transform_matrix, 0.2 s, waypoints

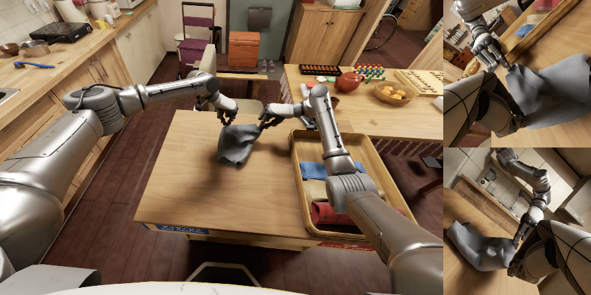R 714 -127 85, 8 49 -87, 4 87 50, 0, tips 16 38 136, 19 49 134, 7 48 68, -12 46 60. L 734 20 76, 12 1 -99, -1 100 1, 0, tips 17 -40 134, 18 -54 135, 7 -49 68, -11 -47 60. Base. Camera 134 5 637, 63 4 -78, 7 -100 0
right matrix: -0.996 0.040 0.083 0.714 0.076 0.867 0.493 -0.127 -0.052 0.497 -0.866 0.085; gripper: 0.000; thumb: 0.016 0.038 0.136; index: 0.019 0.049 0.134; middle: 0.007 0.048 0.068; ring: -0.012 0.046 0.060
left matrix: -0.992 -0.012 0.124 0.734 -0.011 1.000 0.008 0.020 -0.124 0.007 -0.992 0.076; gripper: 0.000; thumb: 0.017 -0.040 0.134; index: 0.018 -0.054 0.135; middle: 0.007 -0.049 0.068; ring: -0.011 -0.047 0.060
base: 0.000 0.000 0.000

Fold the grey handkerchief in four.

right matrix: -0.986 0.042 0.160 0.709 0.112 0.884 0.454 -0.121 -0.123 0.465 -0.877 0.127; thumb: 0.022 0.081 0.114; index: 0.026 0.016 0.112
left matrix: -0.976 -0.037 0.214 0.718 -0.035 0.999 0.014 0.035 -0.214 0.006 -0.977 0.123; gripper: 0.001; thumb: 0.022 -0.079 0.115; index: 0.026 -0.018 0.113
